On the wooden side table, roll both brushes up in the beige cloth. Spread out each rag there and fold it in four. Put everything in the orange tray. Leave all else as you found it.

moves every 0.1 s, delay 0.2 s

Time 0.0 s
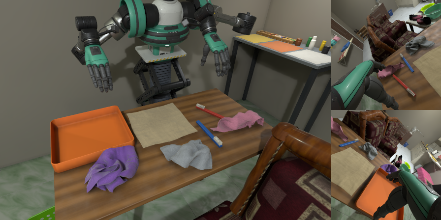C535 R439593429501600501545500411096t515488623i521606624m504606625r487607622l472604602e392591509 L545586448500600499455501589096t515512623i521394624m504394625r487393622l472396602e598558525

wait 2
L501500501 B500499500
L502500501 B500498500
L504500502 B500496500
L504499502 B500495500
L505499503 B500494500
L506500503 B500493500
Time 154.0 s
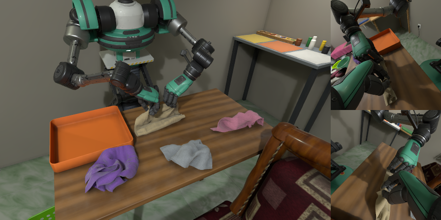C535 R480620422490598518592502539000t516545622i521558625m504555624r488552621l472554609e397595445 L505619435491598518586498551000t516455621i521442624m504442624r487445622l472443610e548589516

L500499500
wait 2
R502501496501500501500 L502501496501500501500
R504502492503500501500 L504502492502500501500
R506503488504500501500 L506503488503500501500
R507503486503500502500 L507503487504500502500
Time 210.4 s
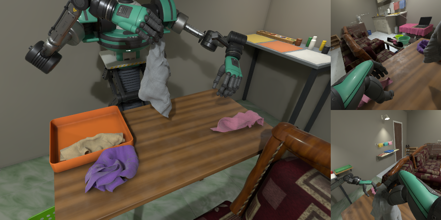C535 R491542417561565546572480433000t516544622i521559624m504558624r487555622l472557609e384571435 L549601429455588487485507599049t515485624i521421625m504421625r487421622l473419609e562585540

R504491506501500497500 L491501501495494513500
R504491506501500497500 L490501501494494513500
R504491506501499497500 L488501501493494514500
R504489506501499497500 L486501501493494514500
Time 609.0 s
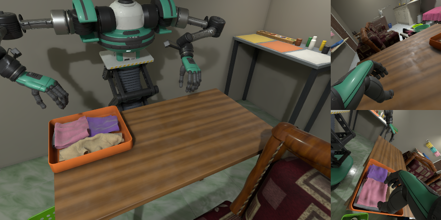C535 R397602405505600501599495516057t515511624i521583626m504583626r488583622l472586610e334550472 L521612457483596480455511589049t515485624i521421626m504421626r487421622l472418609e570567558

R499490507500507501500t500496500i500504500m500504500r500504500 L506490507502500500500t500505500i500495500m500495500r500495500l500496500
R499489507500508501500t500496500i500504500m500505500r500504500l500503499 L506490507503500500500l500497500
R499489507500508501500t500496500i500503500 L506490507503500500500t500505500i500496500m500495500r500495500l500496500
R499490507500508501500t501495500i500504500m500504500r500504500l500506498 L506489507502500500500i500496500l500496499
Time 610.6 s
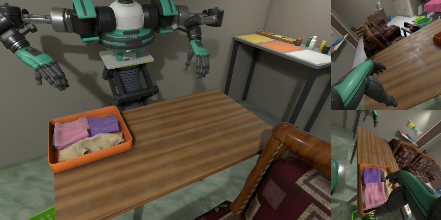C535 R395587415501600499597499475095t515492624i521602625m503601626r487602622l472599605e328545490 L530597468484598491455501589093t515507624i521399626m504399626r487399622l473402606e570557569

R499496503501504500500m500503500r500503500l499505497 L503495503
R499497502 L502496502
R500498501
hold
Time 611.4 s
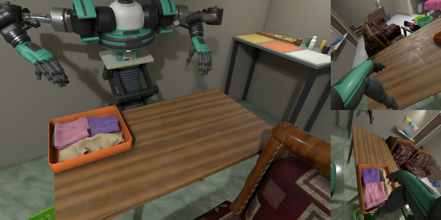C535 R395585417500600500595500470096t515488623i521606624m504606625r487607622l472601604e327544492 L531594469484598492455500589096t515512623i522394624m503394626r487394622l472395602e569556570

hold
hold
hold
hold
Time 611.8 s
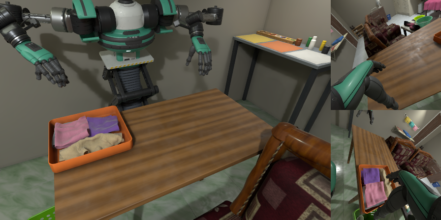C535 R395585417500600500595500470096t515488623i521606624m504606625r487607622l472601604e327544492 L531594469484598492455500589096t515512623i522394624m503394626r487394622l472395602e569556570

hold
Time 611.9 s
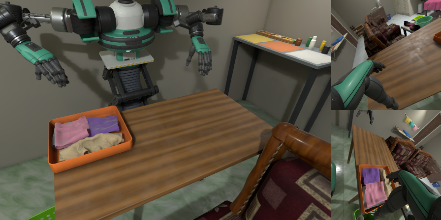C535 R395585417500600500595500470096t515488623i521606624m504606625r487607622l472601604e327544492 L531594469484598492455500589096t515512623i522394624m503394626r487394622l472395602e569556570

hold
hold
hold
hold
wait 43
done
